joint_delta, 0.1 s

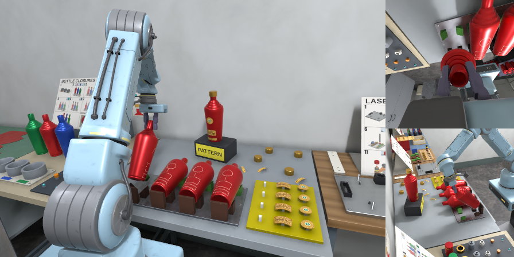R joints -7 38 17 85 -30 87 0, 553 170 217, -27 0 -96, -3 -100 1, 27. Torso joints 496. Base. Camera -189 -294 500, 88 33 -34, 32 -94 -8

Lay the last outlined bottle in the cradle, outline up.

R501510500501504497499473
